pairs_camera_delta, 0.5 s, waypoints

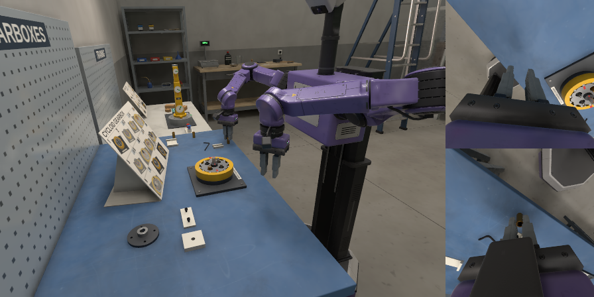R 28 -60 1298, 3 91 41, 87 17 -46, 14. L 144 71 763, 3 91 41, -87 -18 46, 26. Base. Camera 514, -3 -91 -41

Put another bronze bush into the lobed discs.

R: position x=-4 y=-25 z=-35 grip=-14 | L: position x=+0 y=+0 z=+0 | base forward=+0 left=+0 turn_left=+0.0
